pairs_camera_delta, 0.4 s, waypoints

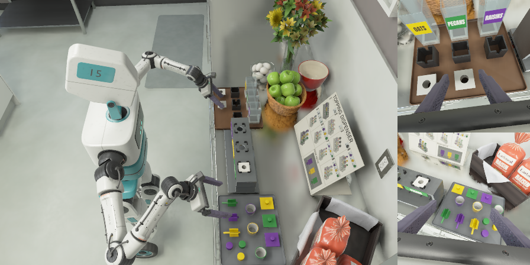R 97 263 1230, 73 28 62, 21 77 -60, 128. L 129 -182 1782, 61 49 63, 0 79 -61, 70. Base. Camera 2283, -4 -61 -79

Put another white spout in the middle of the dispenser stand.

R: position x=+0 y=+0 z=+0 | L: position x=+4 y=+11 z=+13 rotation rx=+0.0 ry=+0.0 rz=+0.0 | base forward=+0 left=+0 turn_left=+0.0
